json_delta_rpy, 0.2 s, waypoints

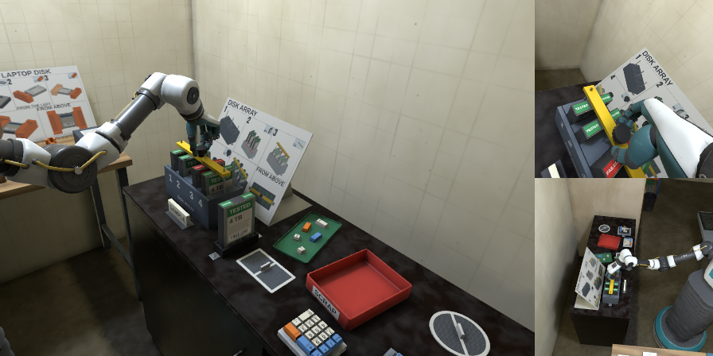R 646 -404 196, -1 0 -100, 100 -2 -1, 41, tips 15 19 124, 24 75 126, 6 75 125, -10 41 66, -22 39 59. Base. Camera -205 -880 638, 84 26 -48, 32 -94 6

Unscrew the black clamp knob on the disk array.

{"arm": {"position": {"x": 0.3, "y": 1.1, "z": -0.1}, "rotation": {"roll": 0.0, "pitch": -0.2, "yaw": -28.6}, "grip": 0.42, "thumb": {"thumb_x": -0.1, "thumb_y": 0.3, "thumb_z": 0.0}, "index": {"index_x": -0.3, "index_y": 0.1, "index_z": 0.0}, "middle": {"middle_x": 0.0, "middle_y": -0.1, "middle_z": 0.0}, "ring": {"ring_x": 0.0, "ring_y": 0.0, "ring_z": -0.4}, "little": {"little_x": 0.2, "little_y": 0.0, "little_z": 0.0}}, "base": {"forward": -0.1, "left": 0.0, "turn_left": 0.0}}
